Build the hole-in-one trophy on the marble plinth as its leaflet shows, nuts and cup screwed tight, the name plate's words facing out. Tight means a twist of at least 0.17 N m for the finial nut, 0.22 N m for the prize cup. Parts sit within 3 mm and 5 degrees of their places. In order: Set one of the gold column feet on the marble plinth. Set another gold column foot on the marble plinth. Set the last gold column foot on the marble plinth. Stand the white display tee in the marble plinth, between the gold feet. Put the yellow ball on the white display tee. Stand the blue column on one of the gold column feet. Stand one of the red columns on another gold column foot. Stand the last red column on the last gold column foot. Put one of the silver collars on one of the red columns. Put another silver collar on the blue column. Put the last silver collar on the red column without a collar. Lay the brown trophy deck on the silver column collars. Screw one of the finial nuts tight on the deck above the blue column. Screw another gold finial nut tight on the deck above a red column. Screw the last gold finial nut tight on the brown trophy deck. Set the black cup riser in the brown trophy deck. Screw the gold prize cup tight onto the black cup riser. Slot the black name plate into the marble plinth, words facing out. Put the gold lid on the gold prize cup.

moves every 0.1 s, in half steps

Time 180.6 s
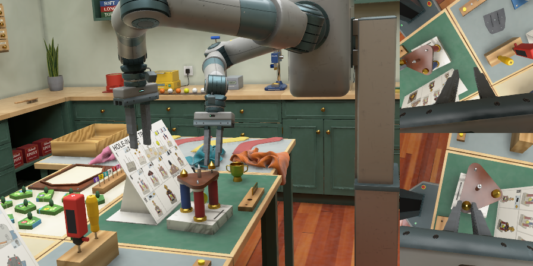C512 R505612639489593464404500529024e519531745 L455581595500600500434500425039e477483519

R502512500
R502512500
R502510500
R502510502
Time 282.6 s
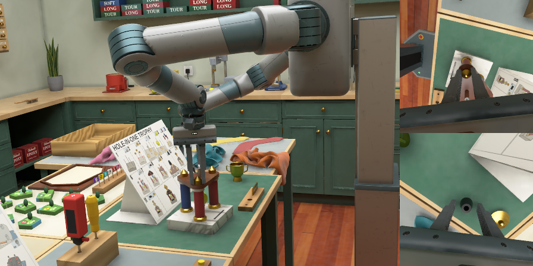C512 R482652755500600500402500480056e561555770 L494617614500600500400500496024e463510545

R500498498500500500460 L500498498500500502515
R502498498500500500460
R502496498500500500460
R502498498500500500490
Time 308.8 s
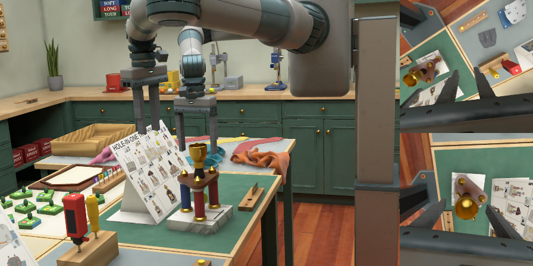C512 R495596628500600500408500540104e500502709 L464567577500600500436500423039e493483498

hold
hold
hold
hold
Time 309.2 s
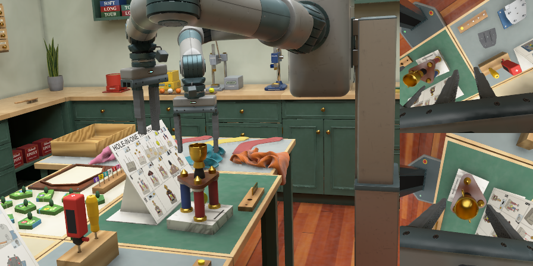C512 R495596628500600500402500518104e500502709 L464567577500600500436500423039e493483498

R502498502500500500460
R502498500500500500460
R502498500500500500460
R504498501500500500460
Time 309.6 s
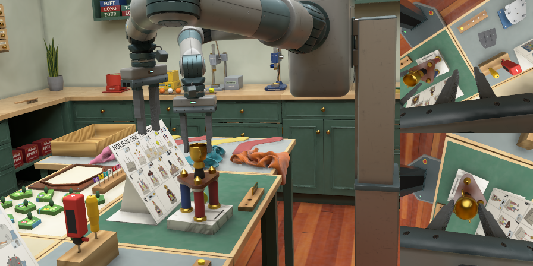C512 R495596628500600500402500518063e500502709 L464567577500600500436500423039e493483498

R504498501500500500460
R504498503500500500490
R504498503500500500490
R504498503500528500490
R504500503500570502500e500502500
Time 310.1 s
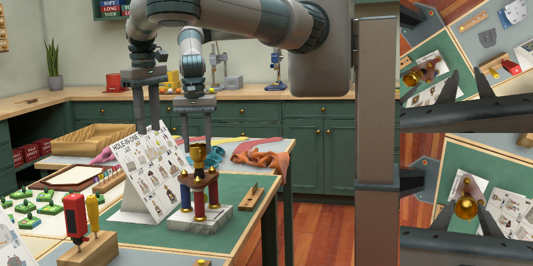C512 R495596628500600500403500524057e500502709 L464567576500600500436500423039e493483498

R504500503500610502500
R504500503500632500500
R504500503500640500500
R504500501502644500500
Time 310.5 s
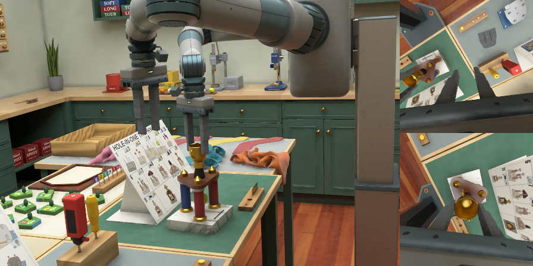C512 R495596628500600500441500581057e500503709 L464567577500600500436500423039e493483498

R504500501502644500500
R504500501500644500500e500510500
R504500501500644500500
R504500501500644500500
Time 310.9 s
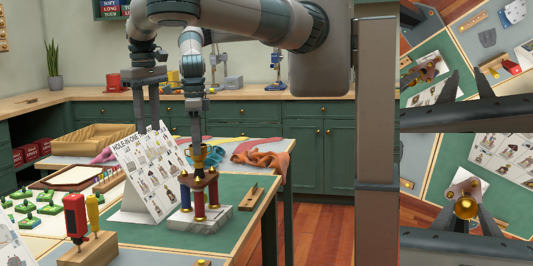C512 R495596628500600500515500599057e500504709 L464567577500600500436500423039e493483498

R504500501500644500500
R504500501500644500500
R504500501500644500500
R504500501500644500500
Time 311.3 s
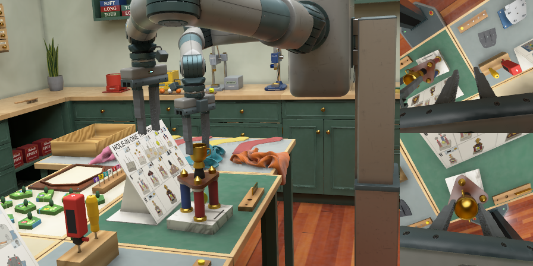C512 R495596628500600500581500559057e501507710 L464567577500600500436500423039e493483498

R504500499500644500500
R504500499500644500500
R504500499500644500500e500514498
R504500499500644500500
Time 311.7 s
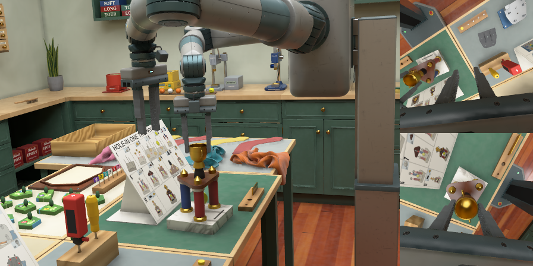C512 R495596628500600500599500484057e501510711 L464567577500600500436500423039e493483498

R502500498500644500500
R502500498500644500500
R502500498500644500500
R502500498500644502500
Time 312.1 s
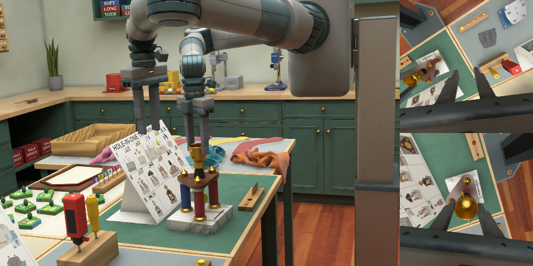C512 R495596628500600501559500419057e501512711 L464567577500600500436500423039e493483498

R502500500500644502500
R502500500500644502500
R502500500500644502500
R502500500500644502500
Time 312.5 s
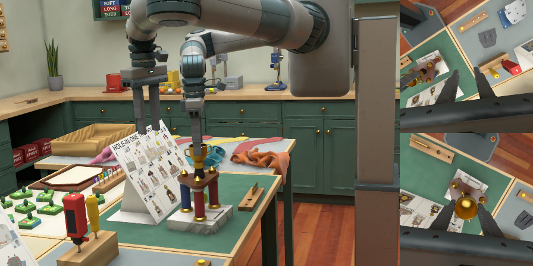C512 R495596628500600500484500401057e502516712 L464567577500600500436500423039e493483498

R502500500500644500500
R502500500500644500500e504524501
R502500500500644500500
R502500500500644500500
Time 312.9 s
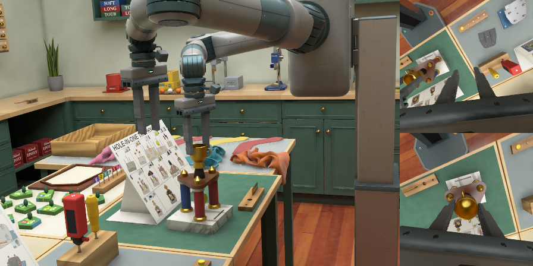C512 R495596628500600500419500442057e502520712 L464567577500600500436500423039e493483498

R502500500500618500500
R502500502500574500500
hold
hold
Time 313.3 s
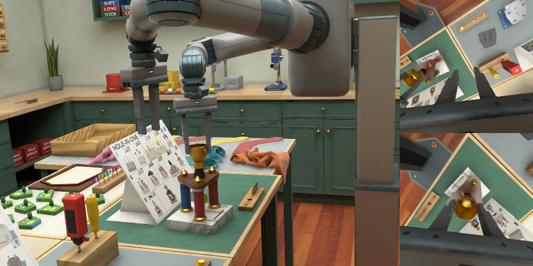C512 R495596628500600500402500479057e503524712 L464567577500600500436500423039e493483498

R502500502500504500500
hold
hold
R502500502500500500540
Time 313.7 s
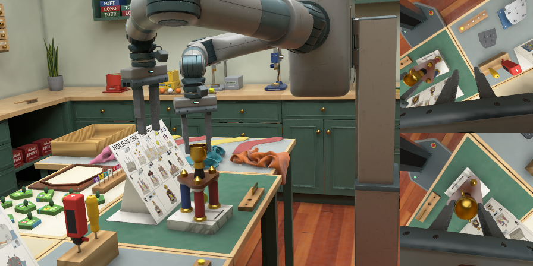C512 R495596628500600500402500481057e503524712 L464567577500600500436500423039e493483498

R502500502500500500540
R502500502500500500540
R504498501500500500518
hold
